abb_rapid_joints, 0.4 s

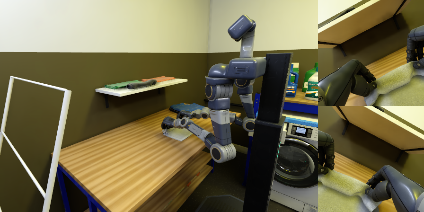R joints 5 -9 -22 103 -23 -22 33, 510 -71 854, 57 22 -79, 82 -4 58, 2, tips 16 34 125, 23 52 126, 3 52 127, -12 48 122, -28 49 110. L joints -35 -9 13 103 -30 -25 46, 509 74 855, 57 -23 -79, -82 -4 -58, 0, tips 16 -35 124, 21 -50 125, 4 -50 127, -12 -47 122, -28 -49 109. Torso joints 580. Base. Camera -224 986 1354, 64 -72 -28, -75 -66 -3
T_ROB_R: MoveAbsJ [4.9,-9.0,-22.1,102.8,-22.8,-22.1,32.7], vmax, fine, tool0;
T_ROB_R: g_MoveTo 2.4;
T_ROB_R: Set_thumb [16.3,34.5,124.9];
T_ROB_R: Set_index [22.6,52.0,126.2];
T_ROB_R: Set_middle [3.0,51.7,126.8];
T_ROB_R: Set_ring [-12.4,47.5,121.9];
T_ROB_R: Set_little [-27.8,49.3,109.5];
T_ROB_L: MoveAbsJ [-35.4,-9.0,13.3,103.2,-29.9,-24.5,45.9], vmax, fine, tool0;
T_ROB_L: g_MoveTo 0.1;
T_ROB_L: Set_thumb [16.0,-34.7,124.3];
T_ROB_L: Set_index [21.4,-49.9,125.5];
T_ROB_L: Set_middle [3.6,-49.7,126.7];
T_ROB_L: Set_ring [-12.3,-47.1,121.8];
T_ROB_L: Set_little [-27.5,-48.7,108.7];
Set_torso [579.9];
Set_base [0.0,0.0,0.0];

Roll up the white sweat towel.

T_ROB_R: MoveAbsJ [10.8,-12.8,-26.8,100.4,-36.4,-13.3,43.9], vmax, fine, tool0;
T_ROB_R: g_MoveTo 0.0;
T_ROB_R: Set_thumb [18.5,66.9,110.6];
T_ROB_R: Set_index [18.5,31.2,116.6];
T_ROB_R: Set_middle [4.5,40.8,120.9];
T_ROB_R: Set_ring [-12.3,46.9,121.6];
T_ROB_R: Set_little [-27.8,49.2,109.5];
T_ROB_L: MoveAbsJ [-33.5,-11.8,9.6,100.5,-51.2,-19.1,67.4], vmax, fine, tool0;
T_ROB_L: g_MoveTo 0.0;
T_ROB_L: Set_thumb [18.3,-63.6,111.5];
T_ROB_L: Set_index [19.1,-32.3,117.3];
T_ROB_L: Set_middle [4.8,-40.1,121.3];
T_ROB_L: Set_ring [-12.1,-46.6,121.2];
